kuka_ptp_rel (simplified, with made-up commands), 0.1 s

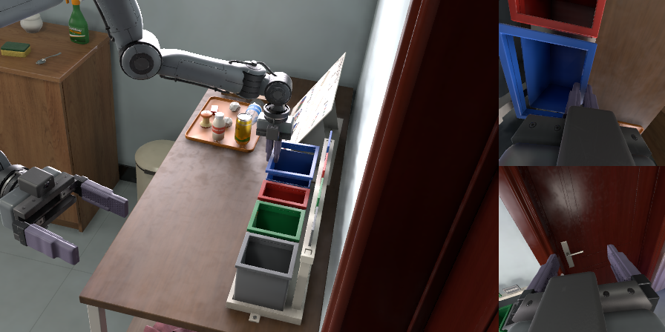R joints -33 19 -12 134 21 -12 6, 438 -246 1286, 100 0 -4, 0 -100 0, 94. L joints 8 8 39 68 -19 -78 -97, 408 510 936, 6 -2 -100, -97 -23 -5, 10. Torso joints 720. Base. Camera 815 -651 1797, -30 75 -59, 90 44 9

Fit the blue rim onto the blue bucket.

L: PTP_REL {A1 -0.41, A2 -0.02, A3 -0.25, A4 -0.14, A5 0.14, A6 1.15, A7 0.05}
L: GRIP(0.0)
